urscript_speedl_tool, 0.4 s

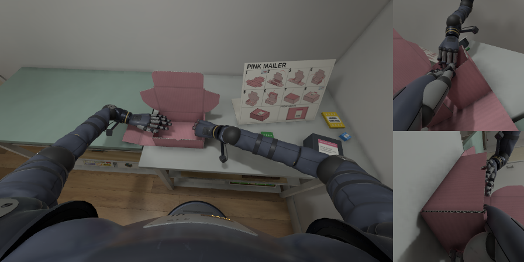R 30 632 404, 1 77 64, -100 -6 8, 15, tips 12 31 124, 21 60 124, 4 61 124, -13 58 121, -27 60 109. L -211 648 398, 46 88 -9, -88 47 3, 26, tips 50 -106 74, 26 -140 102, 4 -153 102, -17 -145 97, -40 -123 85. Base. Head 4 58. Camera 1459, 0 84 54, 100 0 0

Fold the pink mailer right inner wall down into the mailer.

speedl(in_tool([0.000, 0.000, 0.000, 0.00, 0.00, 0.00]), a=5) # right
rq_move(255) # right
set_thumb([0.000, 0.000, 0.000]) # right
set_index([0.000, 0.000, 0.000]) # right
set_middle([0.000, 0.000, 0.000]) # right
set_ring([0.000, 0.000, 0.000]) # right
set_little([0.000, 0.000, 0.000]) # right
speedl(in_tool([0.000, 0.000, 0.000, 0.00, 0.00, 0.00]), a=5) # left
rq_move(172) # left
set_thumb([0.003, 0.001, 0.001]) # left
set_index([-0.001, -0.005, -0.005]) # left
set_middle([0.000, 0.000, 0.000]) # left
set_ring([0.000, 0.000, 0.000]) # left
set_little([0.000, 0.000, 0.000]) # left
set_base([0.000, 0.000, 0.000])
set_head([0.00, 0.00])
